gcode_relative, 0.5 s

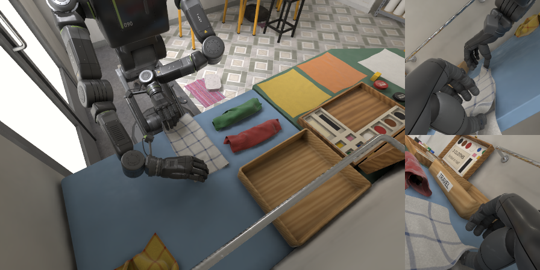R 694 -78 31, 32 52 -79, 42 67 61, 28, tips 15 25 124, 21 68 125, 4 69 125, -12 69 122, -27 70 110. L 451 -86 32, 64 -3 -77, -77 3 -64, 28, tips 15 -25 125, 21 -68 125, 4 -68 125, -12 -69 122, -28 -71 109. Base. Camera 950 -205 663, -50 28 -82, 52 85 -2

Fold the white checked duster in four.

T1 G91 G1 X-0.5 Y-8.3 Z0.4 A0.0 B0.0 C0.0 S28.2
T2 G91 G1 X-4.2 Y-4.6 Z-0.3 A0.0 B0.0 C0.0 S28.3
